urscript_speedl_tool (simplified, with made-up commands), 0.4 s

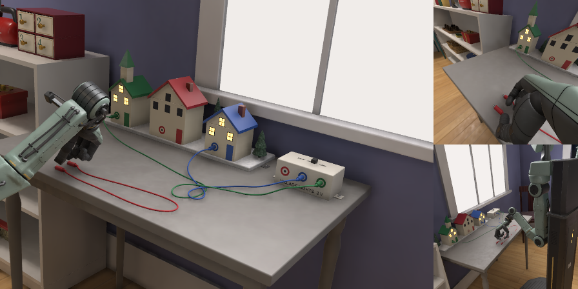R -368 533 1277, -46 89 -3, 20 14 97, 10, tips 22 36 128, 23 78 131, 8 52 90, -13 49 80. Base. Camera 1347, 3 33 94, 100 -9 0

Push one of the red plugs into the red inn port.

speedl(in_tool([0.010, 0.005, 0.020, 0.01, 0.00, -0.02]), a=5)
rq_move(232)
set_thumb([0.000, 0.000, 0.000])
set_index([0.000, 0.000, 0.000])
set_middle([0.000, 0.000, 0.000])
set_ring([0.000, 0.000, 0.000])
set_base([0.000, 0.000, 0.000])
